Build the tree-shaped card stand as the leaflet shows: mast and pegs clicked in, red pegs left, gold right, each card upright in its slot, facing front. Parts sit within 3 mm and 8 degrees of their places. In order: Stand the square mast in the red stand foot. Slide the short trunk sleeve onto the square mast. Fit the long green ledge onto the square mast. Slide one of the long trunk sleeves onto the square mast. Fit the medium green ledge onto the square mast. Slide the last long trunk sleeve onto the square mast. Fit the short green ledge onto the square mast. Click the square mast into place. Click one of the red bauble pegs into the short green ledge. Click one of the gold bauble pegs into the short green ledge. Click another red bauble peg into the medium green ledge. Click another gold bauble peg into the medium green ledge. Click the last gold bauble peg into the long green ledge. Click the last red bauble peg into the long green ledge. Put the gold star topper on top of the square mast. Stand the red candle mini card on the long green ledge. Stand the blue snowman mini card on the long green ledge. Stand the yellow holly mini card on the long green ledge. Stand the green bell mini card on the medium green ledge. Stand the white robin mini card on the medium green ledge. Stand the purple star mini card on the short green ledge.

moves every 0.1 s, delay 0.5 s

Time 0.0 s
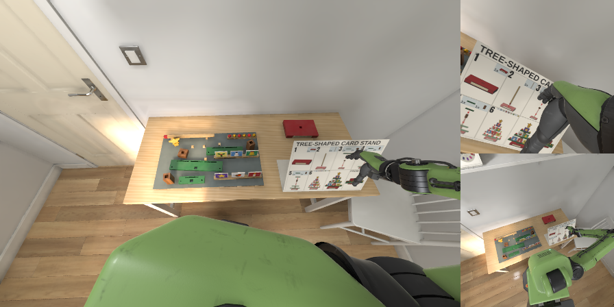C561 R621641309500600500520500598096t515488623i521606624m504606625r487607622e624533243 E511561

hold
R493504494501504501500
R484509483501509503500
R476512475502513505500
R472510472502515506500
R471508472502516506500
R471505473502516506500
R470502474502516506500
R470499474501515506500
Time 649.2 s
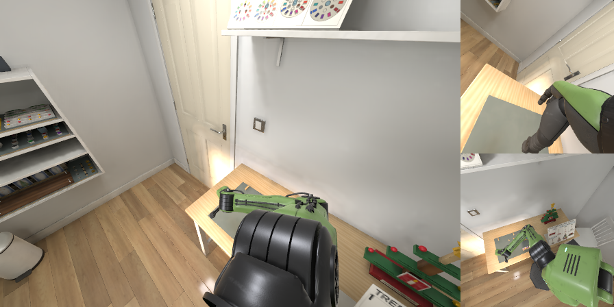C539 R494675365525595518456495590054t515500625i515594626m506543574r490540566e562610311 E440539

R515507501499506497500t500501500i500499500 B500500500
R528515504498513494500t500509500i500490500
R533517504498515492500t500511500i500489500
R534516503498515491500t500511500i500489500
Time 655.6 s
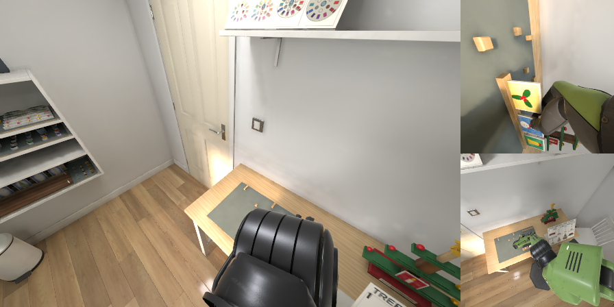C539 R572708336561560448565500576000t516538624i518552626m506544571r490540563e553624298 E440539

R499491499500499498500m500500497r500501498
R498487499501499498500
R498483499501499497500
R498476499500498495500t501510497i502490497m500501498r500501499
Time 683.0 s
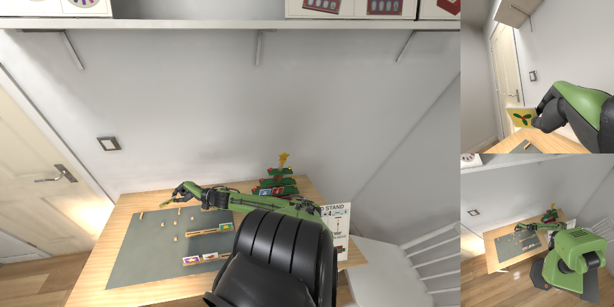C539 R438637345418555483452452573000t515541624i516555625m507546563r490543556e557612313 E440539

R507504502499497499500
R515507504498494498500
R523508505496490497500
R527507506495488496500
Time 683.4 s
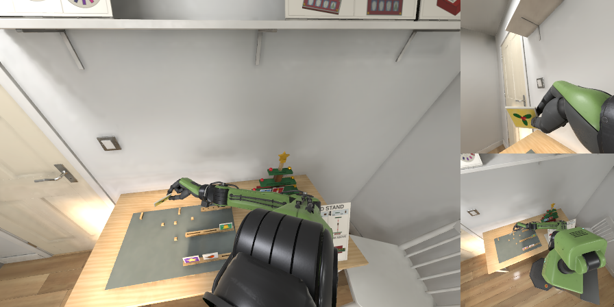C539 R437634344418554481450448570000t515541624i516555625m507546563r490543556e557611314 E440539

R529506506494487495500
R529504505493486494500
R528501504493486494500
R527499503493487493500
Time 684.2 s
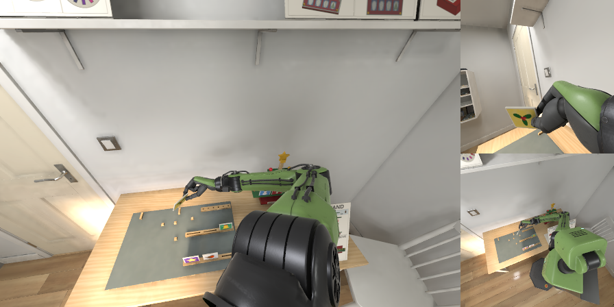C539 R456638346433557452427463558000t515541624i516555625m507546563r490543556e563588328 E440539

hold
hold
hold
hold
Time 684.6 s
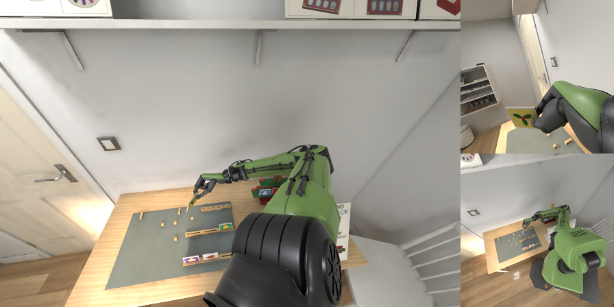C539 R466637347447557438416476549000t515541624i516555625m507546563r490543556e561576334 E440539

Rt502507498 B500500499
B500500496
B500500490
B500500485
B500500480
B500500475
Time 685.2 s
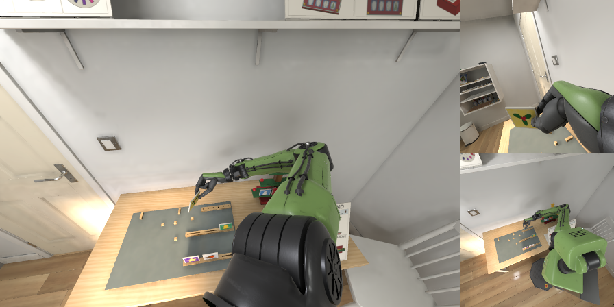C539 R466637347448557437416477549000t515541624i516555625m507546563r490543556e561575334 E440539

R500500500 B500500470
B500500466
B500500462
R500500500 B500500458
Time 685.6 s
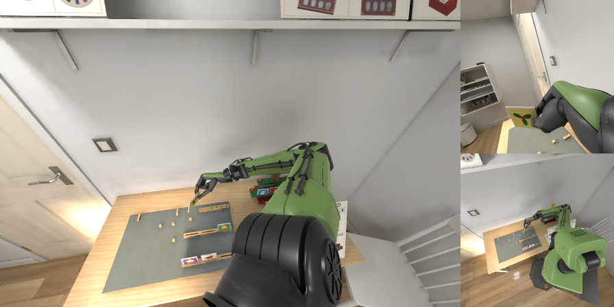C539 R466637347448557437416477549000t515541624i516555625m507546563r490543556e562575334 E440539

B500500453
B500500448
B500500444
R501500500 B500500441
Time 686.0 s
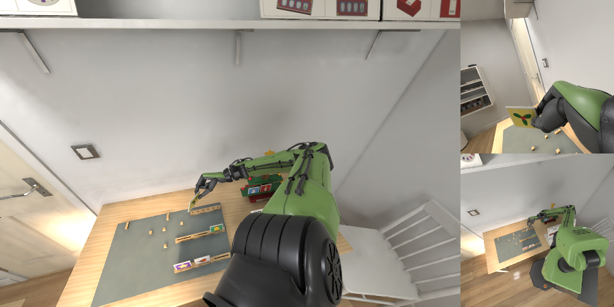C539 R466637347448557437416477549000t515541624i516555625m507546563r490543556e563576333 E440539

B500500438
B500500434
B500500431
B500500428
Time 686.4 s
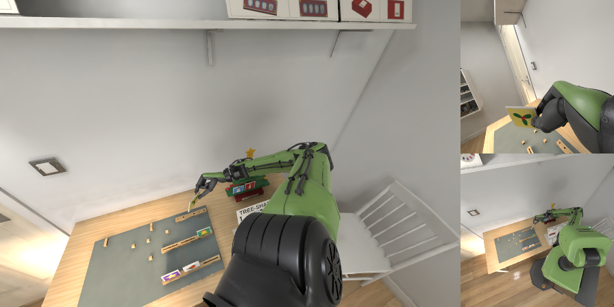C539 R466637347448557437416477549000t515541624i516555625m507546563r490543556e563576333 E440539

B500500425
R500500500 B500500423
B500500420
B500500418
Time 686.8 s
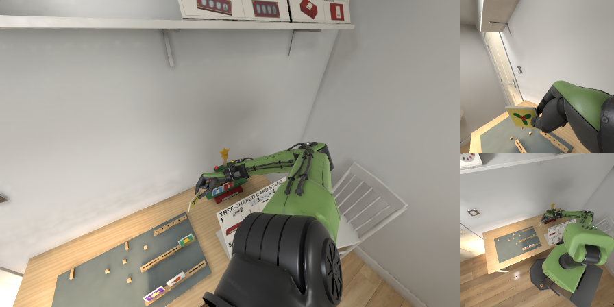C539 R466637347448557437416477549000t515541624i516555625m507546563r490543556e564576333 E440539

B500500417
B500500416
B500500414
B500500413
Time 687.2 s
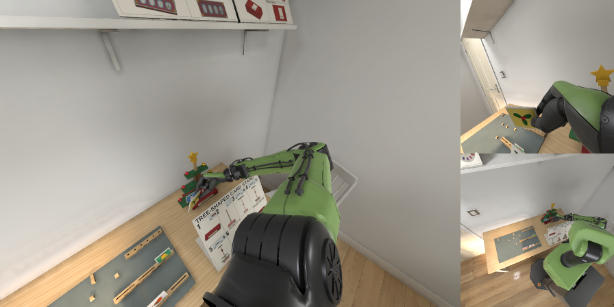C539 R466637347448557437416477549000t515541624i516555625m507546563r490543556e564576332 E440539

B500500413
B500500412
B500500413
B500500412
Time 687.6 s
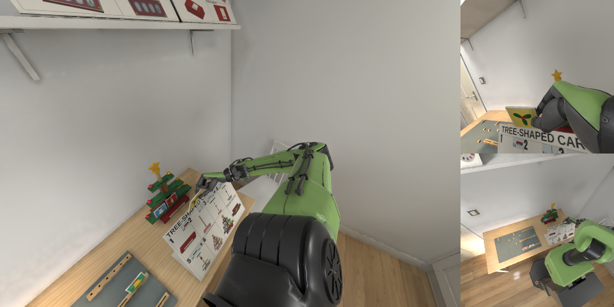C539 R466637347448557437416477549000t515541624i516555625m507546563r490543556e565576332 E440539

B500500413
B500500415
B500500416
B500500417
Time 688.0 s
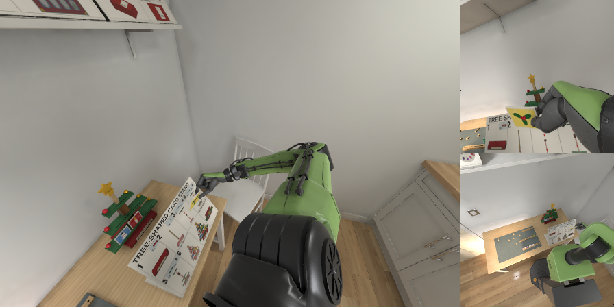C539 R466637347448557437416477549000t515541624i516555625m507546563r490543556e565576332 E440539

B500500418
B500500421
B500500422
B500500425
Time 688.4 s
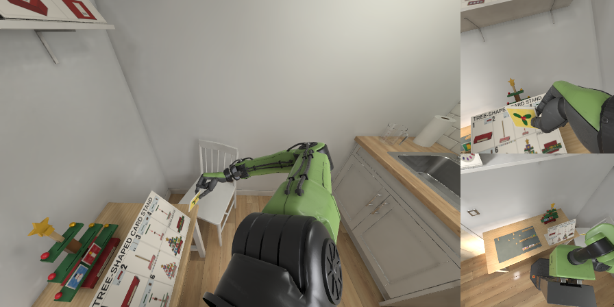C539 R466637347448557437416477549000t515541624i516555625m507546563r490543556e564576332 E440539

B500500428
B500500432
B500500434
R499500499 B500500438
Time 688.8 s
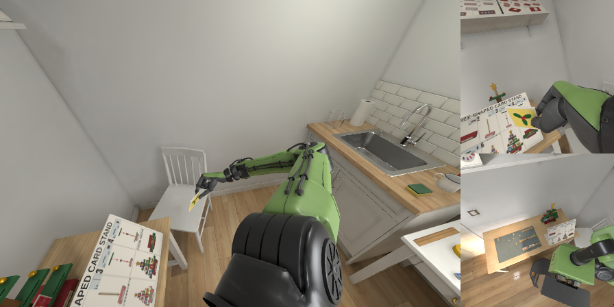C539 R466637347448557437416477549000t515541624i516555625m507546563r490543556e564576332 E440539

B500500442
B500500445
B500500450
B500500454
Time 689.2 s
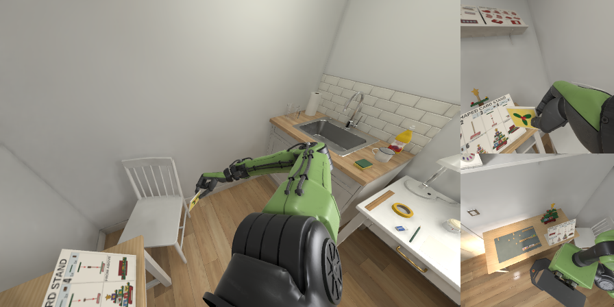C539 R466637347448557437416477549000t515541624i516555625m507546563r490543556e564576333 E440539

B500500458
B500500462
B500500467
B500500472
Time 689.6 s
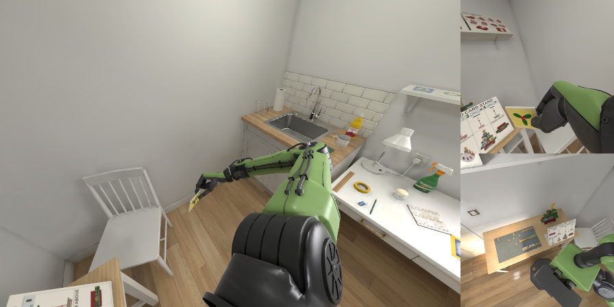C539 R466637347447557437416477549000t515541624i516555625m507546563r490543556e563576333 E440539

B500500477
R499500499 B500500482
R498500499 B500500487
B500500491
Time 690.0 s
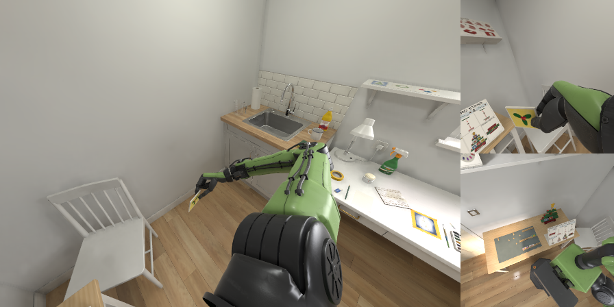C539 R466637347447557437416477549000t515541624i516555625m507546563r490543556e562576334 E440539

R499499500
B505500499
B516500501
B528500501
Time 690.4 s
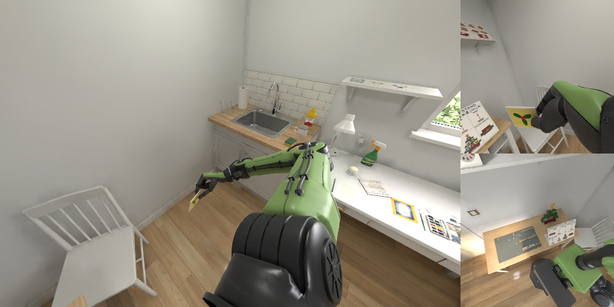C539 R466637347448557437416477549000t515541624i516555625m507546563r490543556e561576334 E440539

B539500500
B549500500
B557500500
B562500500
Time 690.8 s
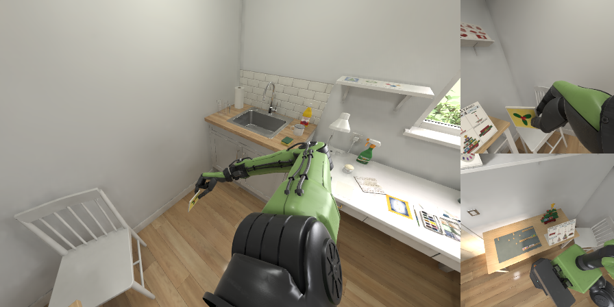C539 R465636347448557437416476548000t515541624i516555625m507546563r490543556e558575336 E440539

B564500500
B565500500
B564500500
B560500500
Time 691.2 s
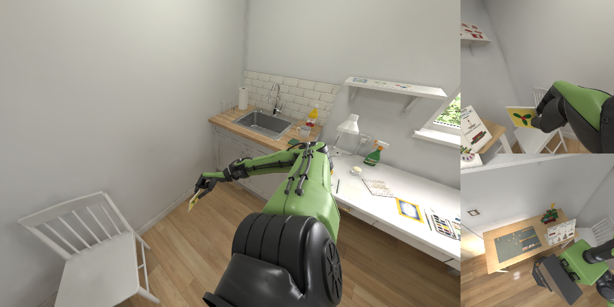C539 R465636347448557437416476549000t515541624i516555625m507546563r490543556e557575336 E440539

B554500500
B545500500
B535500500
B523500500
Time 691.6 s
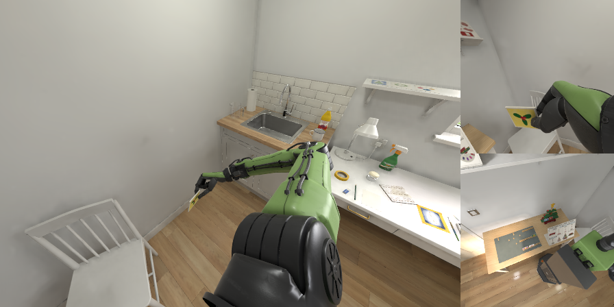C539 R466636347448557437416477549000t515541624i516555625m507546563r490543556e558575336 E440539

B512500500
B503500502
B499500506
B499500512
